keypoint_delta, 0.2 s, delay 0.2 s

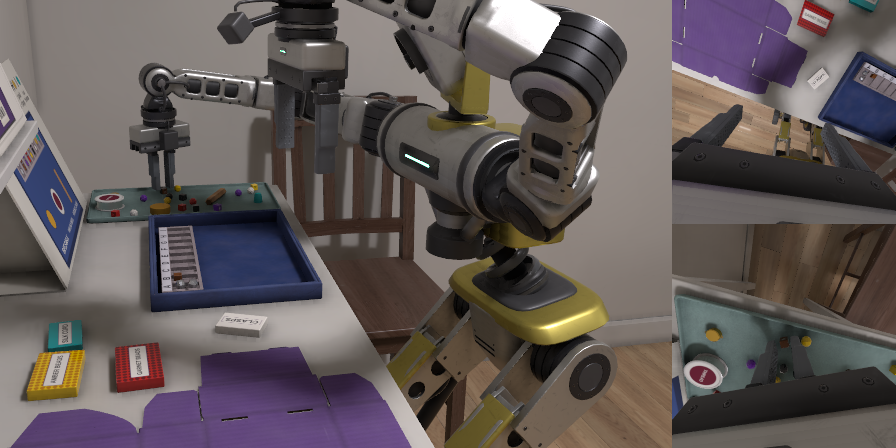R -344 429 1474, 0 100 1, 74 0 67, 20. L -31 193 810, 0 100 0, -40 0 92, 110. Base. Camera 456, 1 33 95, 100 -2 0

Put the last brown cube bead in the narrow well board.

R500504500500500500500500500 L500500500 B500500500
